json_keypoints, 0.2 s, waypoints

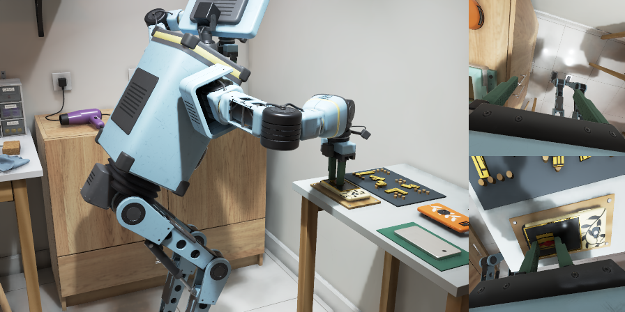R 364 -448 38, 1 -1 -100, -2 -100 1, 30. L 354 310 243, 0 0 -100, 0 -100 0, 110. Base. Camera -549 -1665 590, 41 86 -31, 90 -43 0
{"right": {"points": [363.3, -447.4, 158.2, 364.6, -422.9, 38.0, 363.8, -473.4, 38.3]}, "left": {"points": [353.5, 309.8, 363.0, 353.6, 244.9, 242.9, 353.5, 374.9, 243.0]}, "base": [0.0, 0.0, 0.000]}

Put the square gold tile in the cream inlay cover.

{"right": {"points": [363.4, -448.5, 158.2, 364.7, -422.0, 38.3, 363.9, -474.4, 38.2]}, "base": [0.1, 0.0, 0.000]}
